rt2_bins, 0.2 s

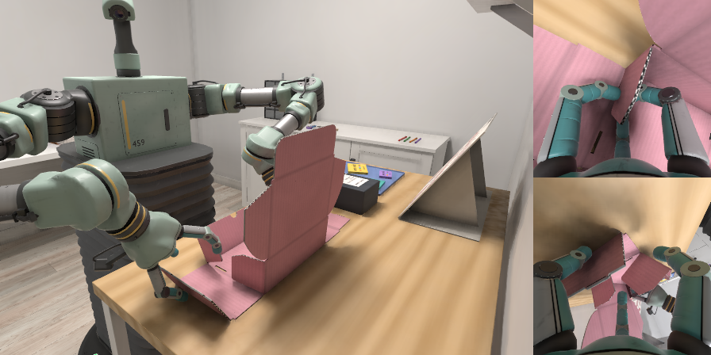R 463 -176 49, 1 61 -79, -43 71 55, 96, tips 0 -56 147, 49 28 147, -48 28 147. L 546 113 14, 62 2 -78, 67 -53 52, 0, tips 0 8 132, 12 -4 133, -4 -1 133. Base. Camera 879 -479 396, -58 74 -33, 79 62 1

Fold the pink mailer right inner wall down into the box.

0 128 133 126 128 129 128 81 128 128 128 128 128 128 128 128 128 128 128 128 128 128 128 255 128 128 128 128 128 128 128 128 128 128 128 128
